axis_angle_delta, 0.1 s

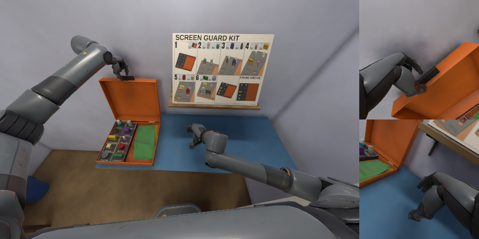R 469 -103 146, 12 20 -97, 99 8 14, 70, tips 17 3 124, 27 90 125, 6 90 125, -16 90 121. L 774 255 362, 11 -3 -99, -96 25 -11, 19, tips 17 -22 124, 26 -71 125, 6 -44 75, -13 -40 67. Base. Head -5 50. Camera 127 -7 718, 64 -6 -77, -9 -100 0

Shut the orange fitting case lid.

right position: 0.0 0.0 0.0; thumb: 0.0 0.0 0.0; index: 0.0 0.0 0.0; middle: 0.0 0.0 0.0; ring: 0.0 0.0 0.0
left position: 0.0 0.0 -0.5; rotation: 0.20 0.98 0.02 0.9; thumb: 0.0 0.0 0.0; index: 0.0 0.0 0.0; middle: 0.0 0.0 0.0; ring: 0.0 0.0 0.0
head: 0.1 0.0
